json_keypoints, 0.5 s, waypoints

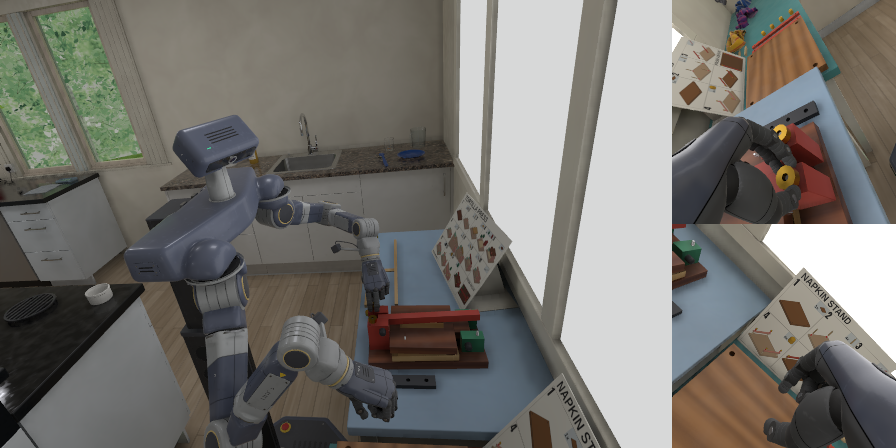R 414 -359 242, 0 0 -100, 99 17 0, 18, tips 15 24 125, 16 69 125, 7 44 74, -10 40 66, -22 39 59. L 376 95 140, -1 1 -100, -22 98 1, 18, tips 16 -33 123, 24 -65 125, 6 -67 125, -10 -42 57, -22 -41 52. Base. Camera 487 -846 887, -18 88 -43, 98 13 -13
{"right": {"points": [414.3, -358.4, 362.0, 395.6, -362.0, 242.0, 432.9, -355.5, 241.9], "thumb": [15.0, 23.6, 124.8], "index": [15.6, 69.1, 125.4], "middle": [6.6, 43.7, 73.8], "ring": [-9.9, 40.0, 65.7], "little": [-21.6, 39.1, 59.0]}, "left": {"points": [376.8, 94.1, 259.9, 372.1, 114.0, 140.2, 380.3, 77.0, 139.7], "thumb": [15.9, -32.9, 123.2], "index": [24.4, -65.1, 125.2], "middle": [6.2, -66.5, 125.0], "ring": [-9.8, -42.0, 56.9], "little": [-21.7, -40.9, 51.8]}, "base": [0.0, 0.0, 0.000]}

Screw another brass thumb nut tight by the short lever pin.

{"right": {"points": [414.2, -358.1, 362.2, 395.6, -361.7, 242.2, 432.7, -355.2, 242.2], "thumb": [15.2, 22.8, 124.8], "index": [15.5, 69.0, 125.4], "middle": [6.5, 43.9, 73.9], "ring": [-9.9, 39.9, 65.7], "little": [-21.4, 39.1, 59.0]}, "left": {"points": [379.4, 94.5, 260.5, 388.1, 102.2, 140.5, 370.3, 87.5, 140.5], "thumb": [15.6, -37.3, 122.2], "index": [23.5, -59.8, 124.0], "middle": [5.9, -62.0, 123.9], "ring": [-9.9, -42.2, 56.8], "little": [-21.4, -41.2, 51.5]}}
